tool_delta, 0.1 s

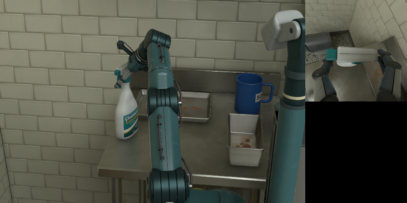R -99 701 1575, -48 70 53, 43 -34 84, 94, tips 0 -55 122, 10 54 123, -10 54 124. Camera 1798, 0 46 89, 100 1 0

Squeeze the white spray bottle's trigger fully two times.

R500500500500500500489t500506501i500496501m500497501
